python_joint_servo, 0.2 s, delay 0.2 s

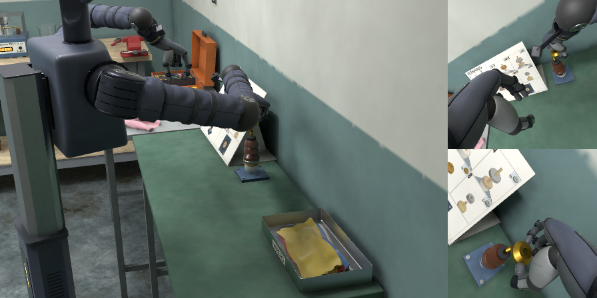R joints 72 9 -78 78 39 -73 57, 627 58 193, 1 0 -100, 98 21 1, 23, tips 15 21 106, 17 73 107, 7 45 63, -10 43 56, -22 42 51. L joints 117 64 -98 139 75 -80 77, 423 199 363, 0 -5 -100, -100 0 0, 33, tips 16 -22 125, 24 -71 126, 6 -71 126, -10 -40 66, -22 -39 59. Torso joints 817. Base. Camera -378 -1454 843, 47 80 -37, 86 -51 -2
right.servo_j([1.253, 0.150, -1.359, 1.353, 0.689, -1.273, 0.999])
right.gripper.move(0.023)
right.move_thumb(0.015, 0.021, 0.106)
right.move_index(0.017, 0.073, 0.107)
right.move_middle(0.007, 0.045, 0.063)
right.move_ring(-0.010, 0.043, 0.056)
right.move_little(-0.022, 0.042, 0.051)
left.servo_j([2.043, 1.124, -1.707, 2.419, 1.312, -1.402, 1.349])
left.gripper.move(0.033)
left.move_thumb(0.016, -0.022, 0.125)
left.move_index(0.024, -0.071, 0.126)
left.move_middle(0.006, -0.071, 0.126)
left.move_ring(-0.010, -0.040, 0.066)
left.move_little(-0.022, -0.039, 0.059)
torso.move(0.817)
base.move(0.000, 0.000, 0.000)

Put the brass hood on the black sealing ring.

right.servo_j([1.244, 0.101, -1.364, 1.286, 0.669, -1.245, 0.996])
right.gripper.move(0.008)
right.move_thumb(0.016, 0.028, 0.104)
right.move_index(0.018, 0.066, 0.105)
right.move_little(-0.021, 0.042, 0.052)
left.servo_j([2.043, 1.125, -1.707, 2.419, 1.313, -1.402, 1.349])
left.gripper.move(0.034)
left.move_thumb(0.015, -0.022, 0.125)
left.move_little(-0.021, -0.039, 0.059)
